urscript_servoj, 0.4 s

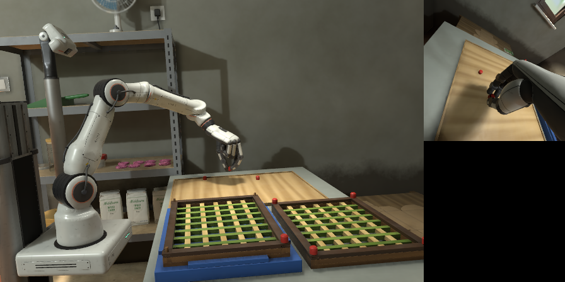R joints -48 21 87 -60 71 62, 582 400 846, 2 -1 -100, 96 -29 2, 8, tips 21 51 177, 34 79 179, 9 81 178, -14 59 81, -31 59 73. Torso joints 291. Base. Camera 593 -1077 1171, -6 99 -14, 100 5 -6
servoj([-0.8308, 0.3733, 1.5140, -1.0420, 1.2378, 1.0744])
rq_move(241)
set_thumb([0.021, 0.051, 0.177])
set_index([0.034, 0.079, 0.179])
set_middle([0.009, 0.081, 0.178])
set_ring([-0.014, 0.059, 0.081])
set_little([-0.031, 0.059, 0.073])
set_torso([0.291])
set_base([0.000, 0.000, 0.0000])

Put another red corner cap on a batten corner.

servoj([-0.6385, 0.1339, 1.7766, -0.8467, 0.8519, 0.7812])
rq_move(255)
set_thumb([0.023, 0.065, 0.173])
set_index([0.032, 0.071, 0.176])
set_middle([0.009, 0.075, 0.175])
set_ring([-0.014, 0.062, 0.079])
set_little([-0.031, 0.059, 0.072])
set_base([0.000, 0.000, -0.0002])
